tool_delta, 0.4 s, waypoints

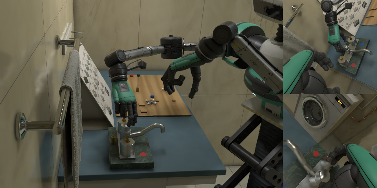R -21 537 1019, 1 100 1, 39 0 -92, 49, tips 15 14 125, 23 78 125, 6 78 126, -10 41 64, -22 40 58. L 138 359 868, 0 100 0, 88 0 -48, 47, tips 15 -17 125, 24 -79 125, 6 -79 125, -10 -40 66, -21 -39 60. Base. Camera 669, 2 39 92, 100 -5 0

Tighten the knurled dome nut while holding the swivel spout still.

R494499499500499499499t500501500i500501500m500500500r500499502l501500502 L557445552500500548481t500491499i500507500m500506499r500500499l500500499
